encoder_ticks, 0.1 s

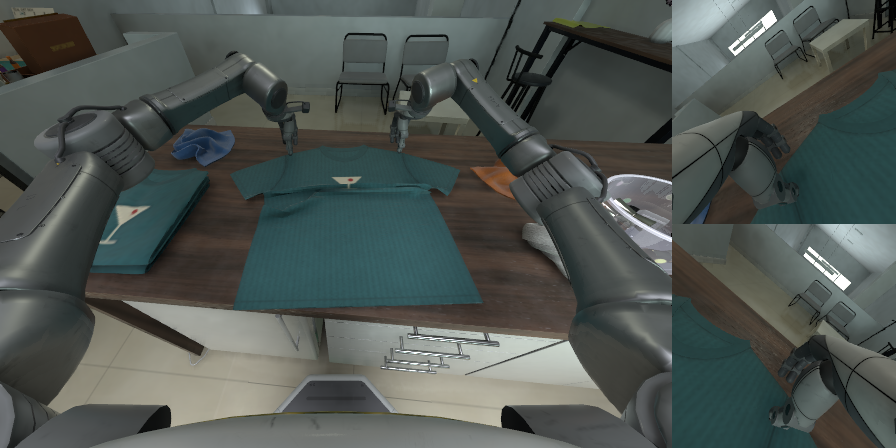R joints 69 39 -36 60 -130 74 -158, 830 -204 904, 0 0 -100, 100 4 0, 45, tips 14 21 134, 25 82 135, 6 82 135, -11 82 131. L joints 80 42 -62 61 -118 67 -140, 818 147 903, 0 0 -100, -100 -3 0, 45, tips 14 -20 134, 25 -81 135, 6 -81 135, -11 -82 131. Torso joints 597. Base. Head 0 49. Camera 135 0 1293, 66 0 -75, 0 -100 0
2832,2496,1641,2729,564,2886,248,45,14,21,134,25,82,135,6,82,135,-11,82,131,2964,2520,1344,2748,701,2815,460,45,14,-20,134,25,-81,135,6,-81,135,-11,-82,131,597,0,0,2048,2048,2602

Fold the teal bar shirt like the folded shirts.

2831,2481,1639,2681,563,2853,222,45,13,21,134,25,81,135,6,82,135,-11,82,131,2956,2501,1343,2699,701,2788,432,45,13,-20,134,25,-81,135,6,-81,135,-11,-81,131,597,0,0,2048,2049,2601
